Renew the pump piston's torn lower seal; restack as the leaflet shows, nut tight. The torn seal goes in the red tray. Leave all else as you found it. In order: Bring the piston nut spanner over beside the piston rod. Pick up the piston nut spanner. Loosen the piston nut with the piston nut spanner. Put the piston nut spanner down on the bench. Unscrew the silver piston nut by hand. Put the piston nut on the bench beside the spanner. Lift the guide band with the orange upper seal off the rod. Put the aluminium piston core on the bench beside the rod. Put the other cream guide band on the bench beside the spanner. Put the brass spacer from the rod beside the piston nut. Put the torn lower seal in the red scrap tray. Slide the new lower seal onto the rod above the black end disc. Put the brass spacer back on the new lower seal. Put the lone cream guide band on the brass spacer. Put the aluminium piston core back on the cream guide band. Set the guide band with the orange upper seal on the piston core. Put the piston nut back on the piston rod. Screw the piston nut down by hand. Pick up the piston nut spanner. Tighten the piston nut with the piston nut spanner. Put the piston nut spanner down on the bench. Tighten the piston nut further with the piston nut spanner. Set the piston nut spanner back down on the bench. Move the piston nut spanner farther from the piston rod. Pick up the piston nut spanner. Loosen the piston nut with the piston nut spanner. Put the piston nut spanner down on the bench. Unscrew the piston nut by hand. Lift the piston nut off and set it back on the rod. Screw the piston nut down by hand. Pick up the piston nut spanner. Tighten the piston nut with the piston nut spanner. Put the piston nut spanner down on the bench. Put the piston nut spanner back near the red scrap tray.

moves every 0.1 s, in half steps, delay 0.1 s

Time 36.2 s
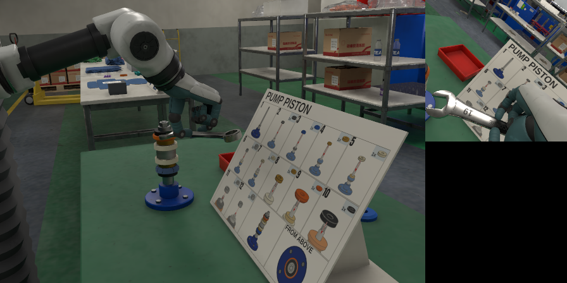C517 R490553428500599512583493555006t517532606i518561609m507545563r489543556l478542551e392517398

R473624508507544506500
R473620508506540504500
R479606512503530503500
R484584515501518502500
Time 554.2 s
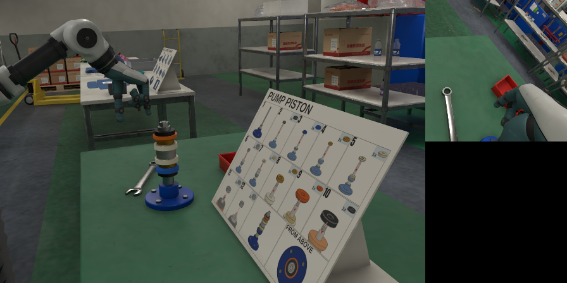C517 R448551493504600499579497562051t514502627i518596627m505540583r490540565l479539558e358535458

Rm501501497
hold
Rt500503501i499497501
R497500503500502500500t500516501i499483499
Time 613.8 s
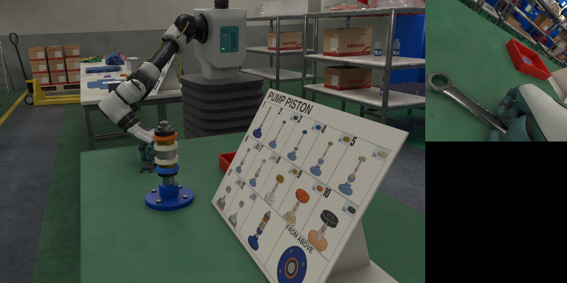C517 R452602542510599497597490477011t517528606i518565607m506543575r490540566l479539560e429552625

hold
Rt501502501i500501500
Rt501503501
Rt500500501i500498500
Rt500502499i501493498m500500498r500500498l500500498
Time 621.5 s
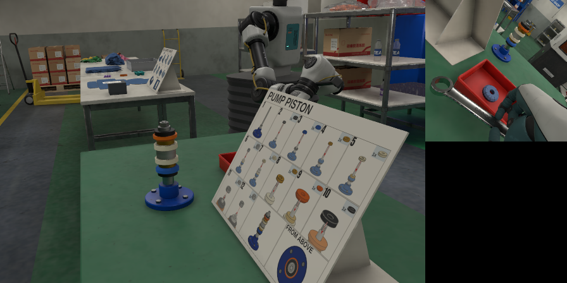C517 R553581524494600496412493452005t517532606i518561609m506545563r490542557l478541551e549560608

hold
hold
hold
hold
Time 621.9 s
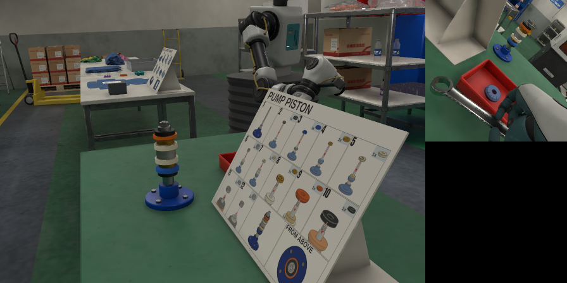C517 R554581523494600497412493452005t517532606i518561609m506545563r490542557l478541551e550560608

hold
R510504503498498501500
R520514503496496500500
R536528503494494500500
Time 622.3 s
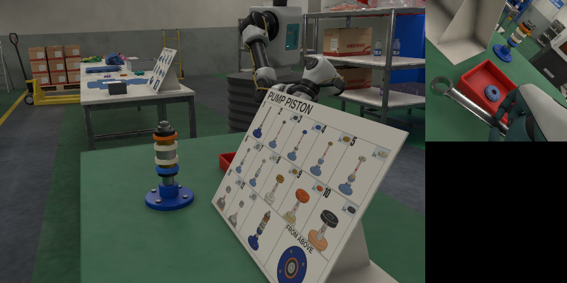C517 R555583523494600495413493451005t517532606i518561609m506545563r490542557l478541551e551561609

R542534503493492498500
R546540503493492498500
R541540501493492498500
R529544502494496500500
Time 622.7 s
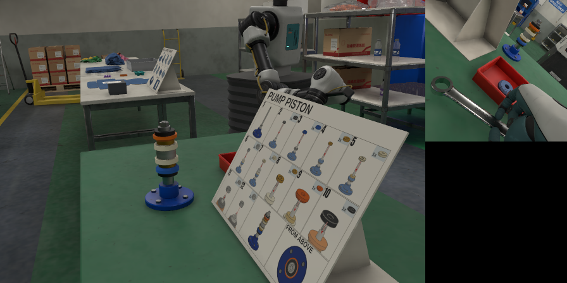C517 R562590523495600491415491448005t517532606i518561609m506545563r490542557l478541551e554563612

R516546502496498500500
R505542502
R501534502t501507497i502491496r500501499
R499522503t500502499i500497499r500500499
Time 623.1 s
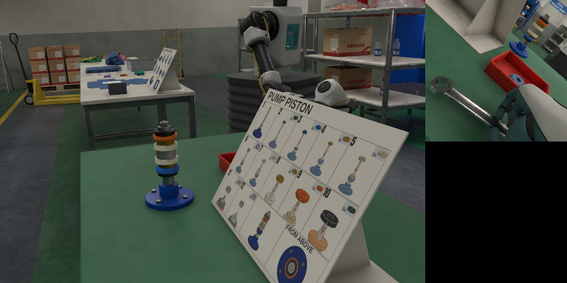C517 R565599522496599489416490447005t517532606i518561609m506545563r490543557l478541551e557565615

R500512504t500499500i500501500r500499500
Rt500496501i500503499r500500501
R500500504t500495501i500506500
Rt499489501i498512499m500499505r500498503l501499504
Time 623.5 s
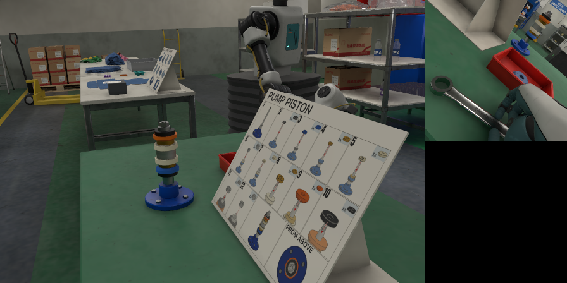C517 R565602522496599489416490447009t517530607i518563609m506545563r490542557l478541551e557566616

Rt500493500i499508499m500498507r500497504l500499503
Rt499494500m500499507r500499506l500498505
Rt500497499m500500506r500500504l500499504
Rr500500502l501499504
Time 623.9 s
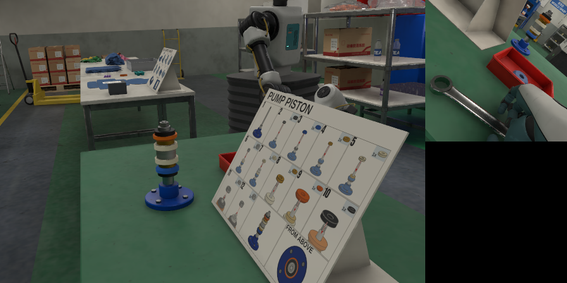C517 R565602523496599489416490447021t517522606i517572608m506543571r490540563l478539557e557566616

Rm500500503r500500502
R501496502r500500502
R501492502t499500500r500500502l500500501
R501486502
R498468501t500501501
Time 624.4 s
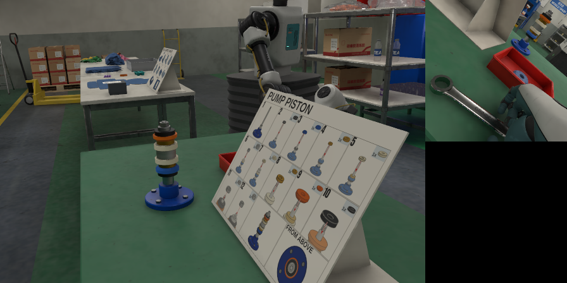C517 R565602522496599489416490447022t517521606i517572608m506543574r490540565l479539559e557566616

R496446501
R494422500t499491506i498511508
R489406500t499486512i499511510
R489398498i499509508
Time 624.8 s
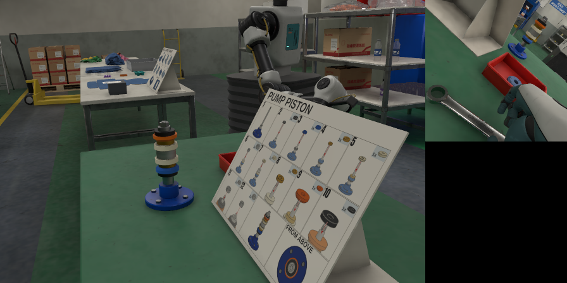C517 R565591522496599489416490447030t516516611i515579614m506543574r490540566l479539560e556564613

R489394498t498494506i500505504
R489394498t498499502
R489396498t499500500
R489410500t501500499
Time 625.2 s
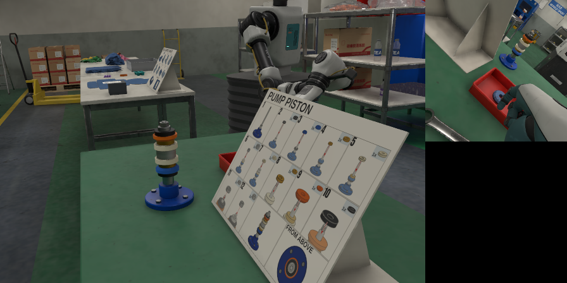C517 R562574521496599489416490447042t514507619i515586620m506543574r490540566l479539560e556560609

R492430501t501500500
R494458502
R498478501
hold
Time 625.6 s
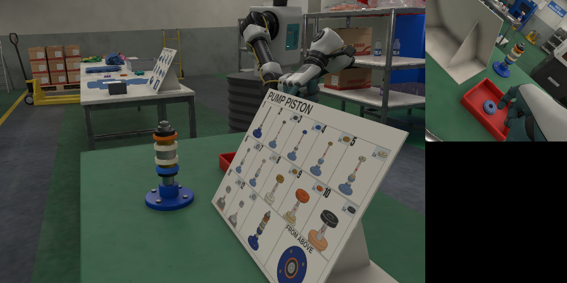C517 R561560521496599489416490447042t515508619i515586620m506543574r490540566l479539560e556555604

hold
hold
hold
hold
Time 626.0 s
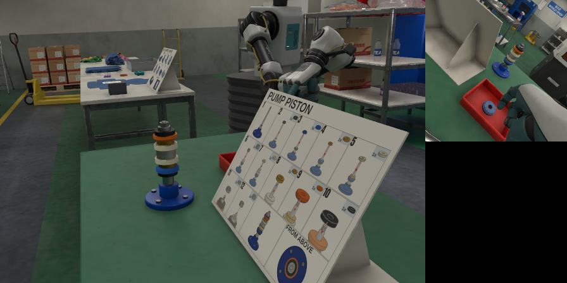C517 R561560521496599489416490447042t515508619i515586620m506543574r490540566l479539560e556554604

hold
hold
hold
hold
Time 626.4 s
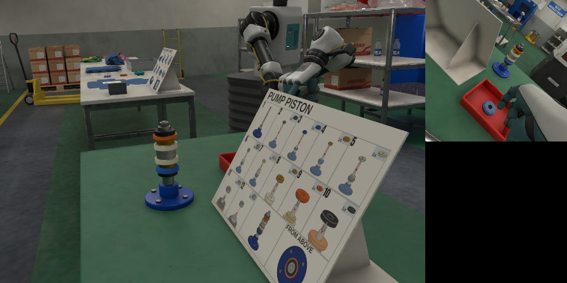C517 R561560521496599489416490447042t515508619i515586620m506543574r490540566l479539560e556554604

hold
hold
hold
hold
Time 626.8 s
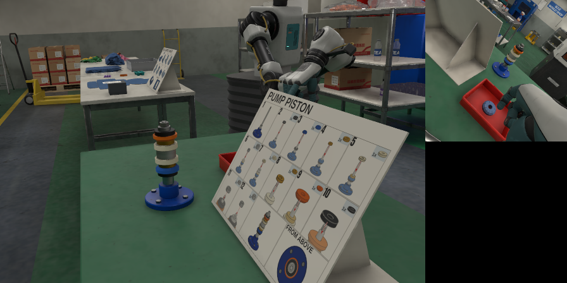C517 R561560521496599489416490447042t515508619i515586620m506543574r490540566l479539560e556554604

done
